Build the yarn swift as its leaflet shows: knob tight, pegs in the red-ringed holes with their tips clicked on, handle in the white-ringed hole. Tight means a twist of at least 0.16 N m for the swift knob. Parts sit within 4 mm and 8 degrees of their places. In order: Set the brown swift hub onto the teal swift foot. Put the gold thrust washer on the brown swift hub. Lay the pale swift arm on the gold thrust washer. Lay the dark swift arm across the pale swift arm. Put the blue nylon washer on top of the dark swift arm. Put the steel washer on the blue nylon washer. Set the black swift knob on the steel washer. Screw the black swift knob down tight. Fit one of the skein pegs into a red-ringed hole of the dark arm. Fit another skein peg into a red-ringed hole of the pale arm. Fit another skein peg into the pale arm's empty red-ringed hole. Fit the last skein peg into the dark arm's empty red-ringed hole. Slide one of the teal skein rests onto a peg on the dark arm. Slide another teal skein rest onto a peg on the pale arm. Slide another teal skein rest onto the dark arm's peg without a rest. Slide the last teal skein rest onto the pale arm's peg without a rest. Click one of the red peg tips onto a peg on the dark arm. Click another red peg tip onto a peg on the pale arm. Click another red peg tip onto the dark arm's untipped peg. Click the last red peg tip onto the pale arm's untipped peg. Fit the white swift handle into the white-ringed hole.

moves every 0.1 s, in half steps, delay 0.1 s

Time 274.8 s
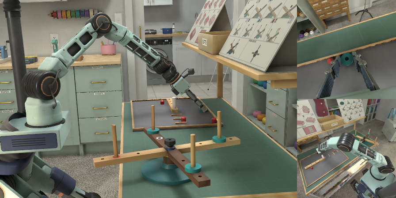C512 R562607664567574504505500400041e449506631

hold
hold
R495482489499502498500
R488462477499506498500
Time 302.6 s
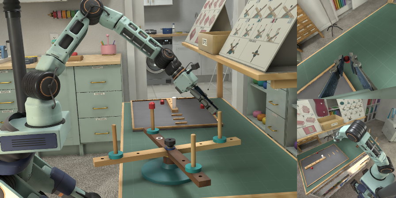C512 R562590593565571473461501408019e445491617

R480460400498524501500e491480478
R480460400498524501500
R480462400500524500500
R479462396500526500500
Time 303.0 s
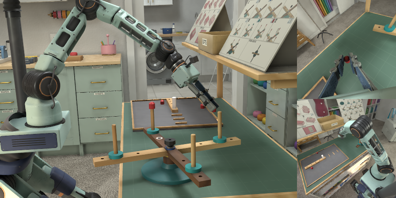C512 R558581571558571461444500417019e443486610

R478464399498526501500
R479464403498524501500
R480462400500524500500
R480462400500524500500
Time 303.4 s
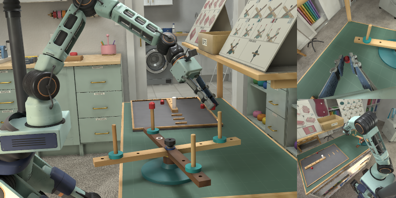C512 R553573550550571451430500428019e443483603

R479464401499524498500e509498478
R480466404499524498500e511502481
R483472423498520501500
R490480445498512501500
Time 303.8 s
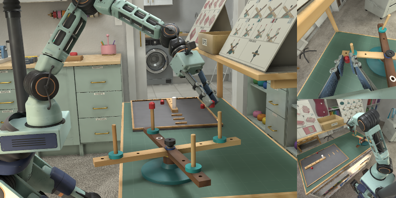C512 R549565527540571443418500443019e445482595

R495490473500506500500
hold
hold
hold
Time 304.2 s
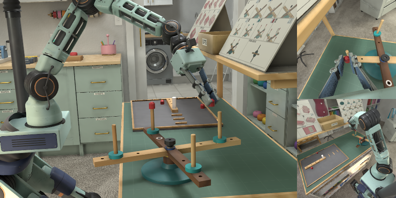C512 R548564524538572442416500445019e445482594

R505502488
R512504476
R516504469
R515502472
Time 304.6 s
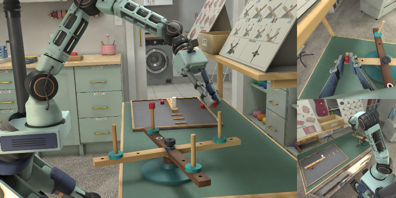C512 R550564520538572442416500445019e447482593

R513502473
R514502475499500498500
R510502484
R504502494
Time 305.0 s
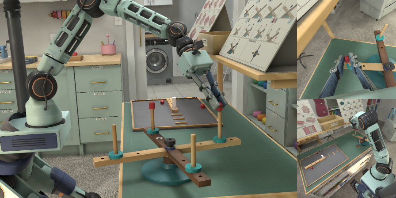C512 R553565514538571441416500446019e451484589

R500508500
R500514500
R500518500
R498520501
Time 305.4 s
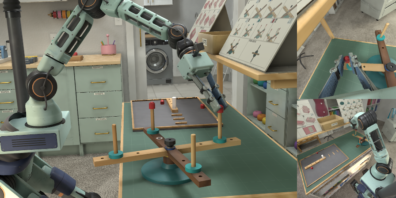C512 R553567514539571441416501445019e452485589

R498520501
R500518500
R500512500
hold
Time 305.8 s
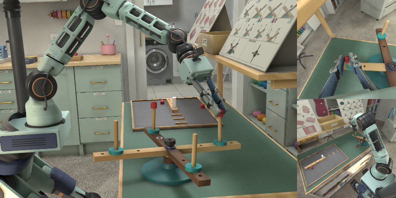C512 R553570514539571441416501445019e453486590

hold
R500514500
R500520500
R500520500
R500518500
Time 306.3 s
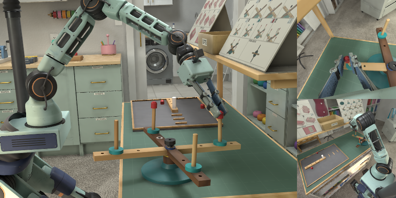C512 R553571514539570441416501445019e454487591

R500518500
hold
hold
R499504498
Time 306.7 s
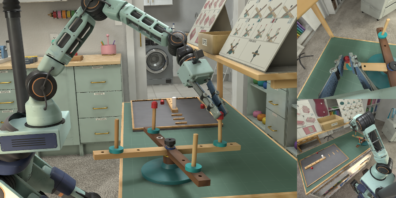C512 R553572514539570441416501445019e454487591

R499494498
R499486498
R500482500
hold
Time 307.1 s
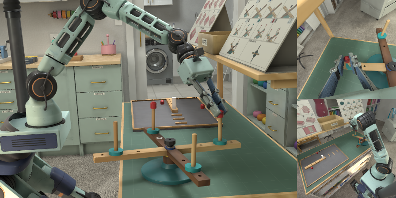C512 R553569514539571441416500445019e453486589

R500496500500500500516
hold
hold
hold
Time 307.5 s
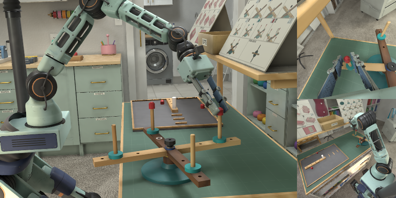C512 R553569514539571441416500445036e453486589

R501498502
R497482508
R495464521501498502500
R487452549504496503500e463476512
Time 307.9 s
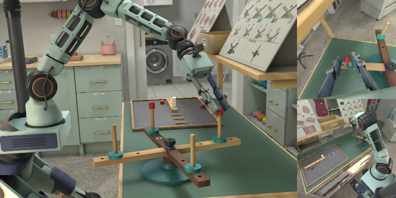C512 R553565516539571442417500445036e450484589

R484454578505496502500
R480466598504494503500
R481482604505492504500
R487496606505490504500
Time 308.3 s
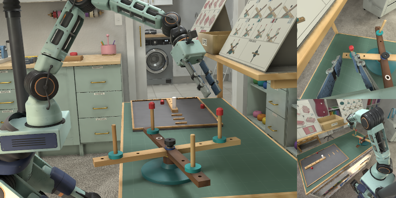C512 R549558533540574445419500441036e442479593

R490508608504490503500
R495522608501488502500
R500532606500488500500
R504540604499486498500e493512544
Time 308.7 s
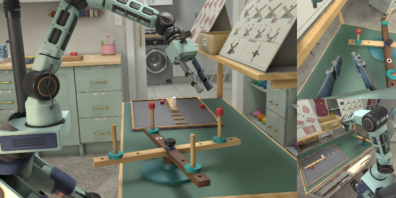C512 R547561559544575450425500434036e435477599

R507546602497486499500
R512548597497486499500
R513552596499484498500
R515554596499482498500
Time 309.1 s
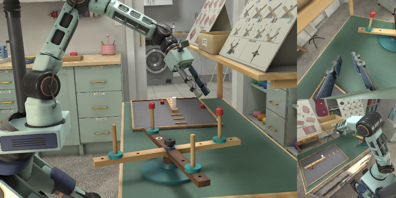C512 R548572580550573454432500426036e435482610

R518554596499482498500
R520554596499482498500
R518552596499480498500e508534550
R519546598499478498500
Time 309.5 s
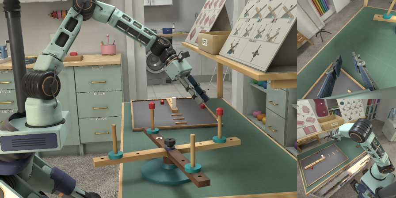C512 R552583601557572460443499418036e437489620

R519542603502478499500
R517536604503476501500
R517528604504476503500
R515522609503474505500
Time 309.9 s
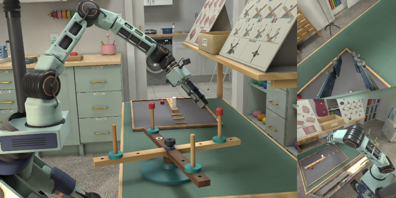C512 R556591623562573471458500409036e440494626

R516516611505474509500
R515510609505472511500
R514508607505472513500
R514508607505472513500e539526493
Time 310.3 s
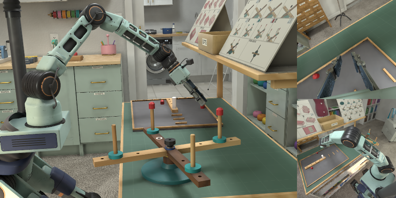C512 R558594645561578483474499403036e444497625

R515510609504472516500e545536495
R515514609503472519500e555548494
R518518601504472521500e558564500
R516520579504476516500e549564504
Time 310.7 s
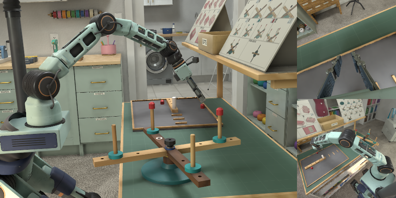C512 R561596668552585496495499400036e455505624

R511516557502482513500
R506508529
hold
R501500502
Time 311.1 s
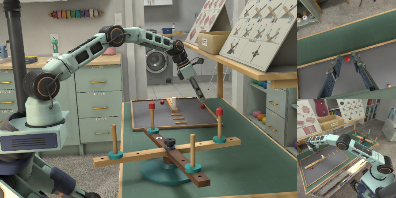C512 R563599679545589502505500400036e463517626

R500500500
R500502500
R499512498
R499524498
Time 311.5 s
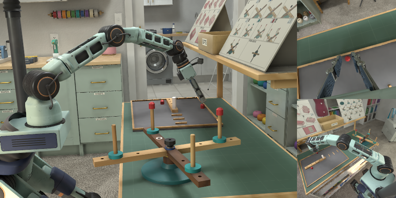C512 R563599679546589502505500400036e463517626

R497528499
R497524499
R498520501
R500516500
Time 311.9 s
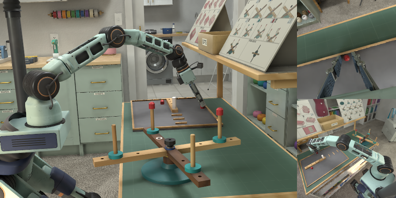C512 R562605679546589502505500400036e463518626

R500508500
R500502500
R500500500500500500473
hold
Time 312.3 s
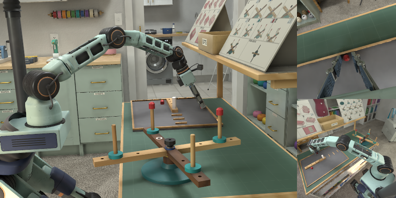C512 R562606679546589502505500400036e463519626

R500500500
hold
hold
hold
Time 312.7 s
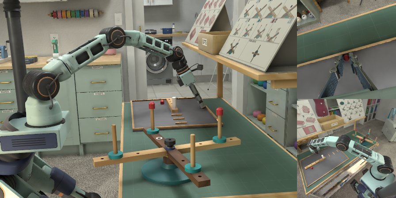C512 R562606679546589502505500400020e463519626

hold
hold
R499480494
R496460484502502499500
R490450454502506495500
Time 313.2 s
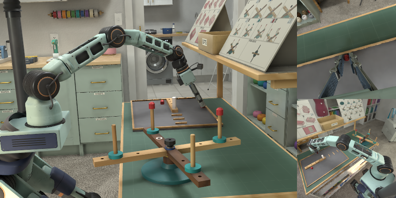C512 R562604678546589502505500400020e463518626

R486456424499510494500
R481466402498512492500
R481480393498514492500
R479492389499516489500
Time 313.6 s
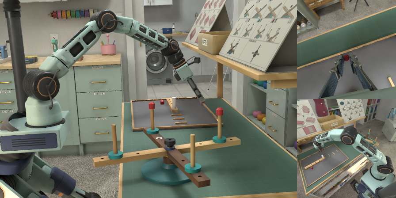C512 R559595658552585499496501400020e454499618

R479496389497516490500
R477498388498516492500
R478498386496516493500e465468489
R478498387497516495500e468474494
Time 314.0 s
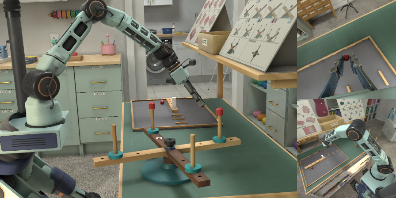C512 R554594633558581492485501401020e445489613

R480496391497518495500e473478491
R481490388497518495500e477478485
R479488389498518496500e477480482
R479484389498518496500e482480478
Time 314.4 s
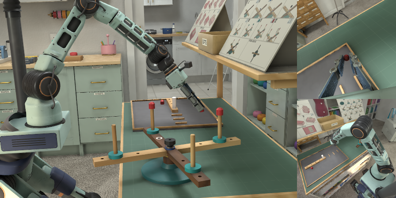C512 R550592609559579484472501404020e440484610

R478480387497520499500e485480474
R479476389497520499500
R479476389498520501500
R480474391500520500500
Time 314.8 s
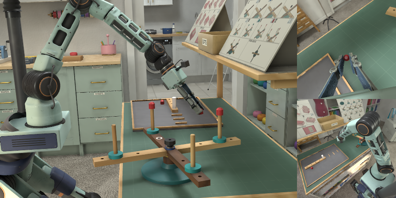C512 R546588585557578475459500409020e437480603

R480472391501520502500
R479470389501520502500
R480472391500520504500
R480472391502522504500
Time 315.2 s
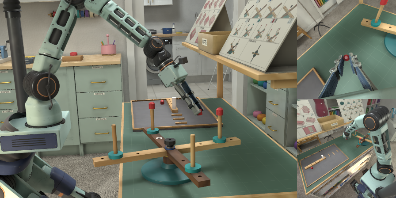C512 R542582561551579467446500416020e435476593

R479472394502522504500
R479474392502522504500e502494468
R480476391503522505500e508498471
R480478391503524505500
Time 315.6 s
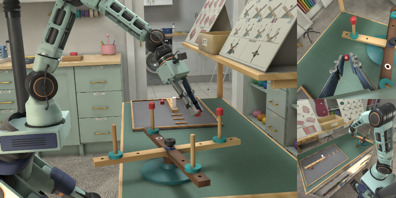C512 R538576538543582462433500426020e435474585

R479478389504524503500
R479480389504524503500
R479480389505524504500
R480482391505524504500
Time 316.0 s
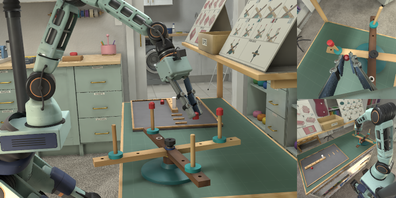C512 R534571514533585458420500439020e439475577

R480482391504524503500
R480482391504522503500
R481480388505524504500e538524460
R482480390506524504500e541530457
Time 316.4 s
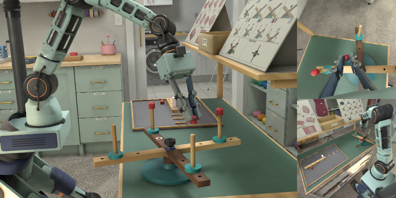C512 R530567490522587456411500454020e446479568

R484482394505524502500
R485486413503520501500
R490488440503514501500
R496492471
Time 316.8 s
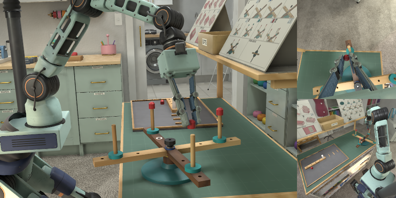C512 R527564471515589457405500468020e453486558

R499498489
R500500500497500499500
hold
hold
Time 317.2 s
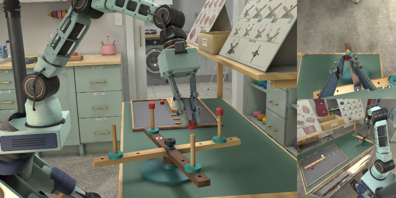C512 R527564470515589456405500469020e453486558

R500500487
R500502473
R501504466
R501504470
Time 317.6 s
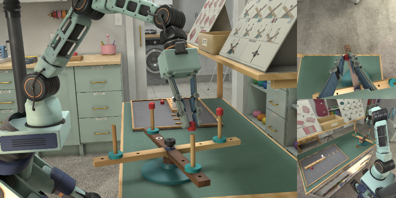C512 R527564465514589457405500469020e454488555

R501502484
R499504494500500500500
R500506500
R500514500
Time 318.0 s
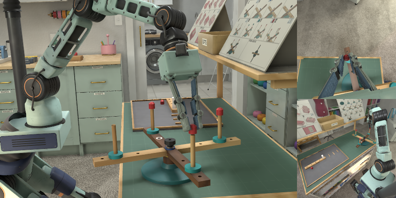C512 R527565463515589457405500469020e455489553

R501518502
R500520500
R500520500
R500518500
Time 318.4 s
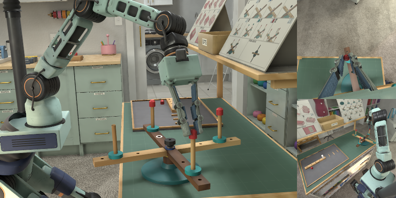C512 R527568463515589456405500469020e455489553

R500514500
hold
hold
hold
R499514503
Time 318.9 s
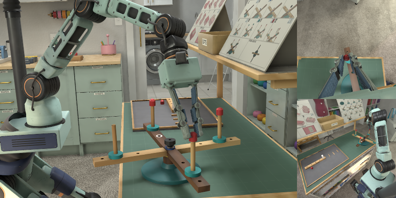C512 R527569463515589456405500469020e456489553

R498522501
R498524501
R500520500
hold
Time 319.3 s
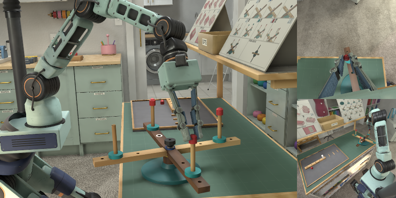C512 R527571463515588456405501469020e456489553

hold
hold
R498506501
R498494501
R500486500
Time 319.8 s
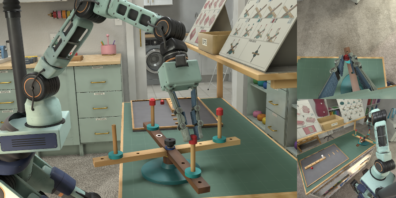C512 R527571463515589456405500469020e456489553

R500484500
R499488498
R501494497500500500515
R502500499
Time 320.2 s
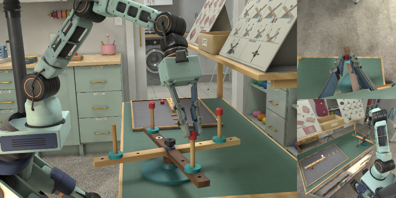C512 R527568463515589457405500469020e455489553

hold
hold
R499498503
R498484510500502500500
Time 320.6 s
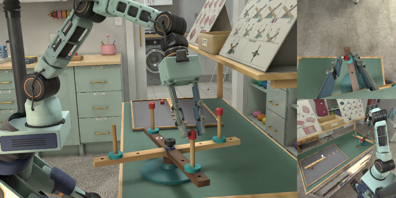C512 R527568463514589457405500469035e455489553

R498470526503506501500
R494466559505514502500e496486540
R492470590507522501500
R494478606508526503500
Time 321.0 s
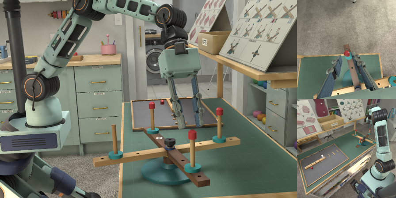C512 R526563469512590458404500474035e454487557

R491486610508526503500
R491496610508526503500
R492498612510524502500
R496502615510524502500
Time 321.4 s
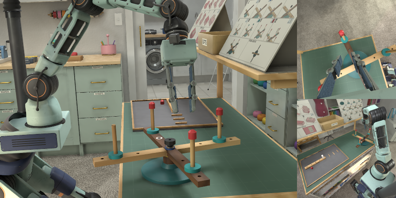C512 R524560496503593462400501494035e450482571

R497506614510524502500
R497508614509524500500e492496542
R496510612509522500500e491496540
R499512613509522500500e491496536
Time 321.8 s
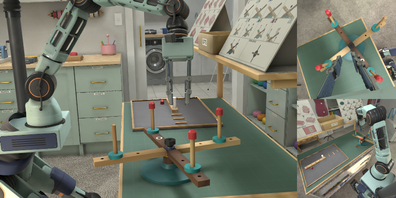C512 R523561517497594467400500510035e447480578

R501514612511522499500e493498530
R502516609511520499500
R502516609508518498500
R502518609508518498500
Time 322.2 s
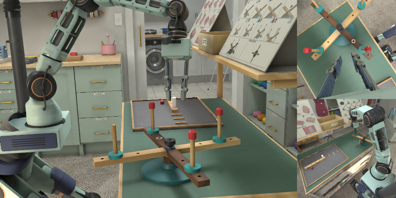C512 R522563541493596474403500526035e445480585

R502520609508518498500
R502522609508516498500
R501522612508516498500
R499522608508516498500e498506535
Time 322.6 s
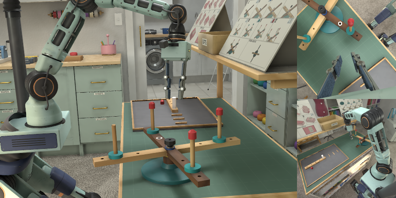C512 R522568568492598481408500540035e444480593

R499522608507516496500e496508536
R497522609507518496500e494508532
R495522608507518496500e494506532
R493524609507516496500e492506533
